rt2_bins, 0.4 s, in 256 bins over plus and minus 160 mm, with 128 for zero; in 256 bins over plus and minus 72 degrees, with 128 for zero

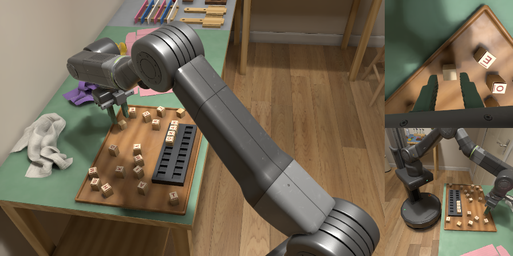R 753 95 856, 0 0 -100, 10 -99 0, 32. Base. Camera -50 338 1552, 61 -39 -69, -58 -82 -5

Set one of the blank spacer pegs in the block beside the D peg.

0 129 127 120 128 128 128 181 128 128 128
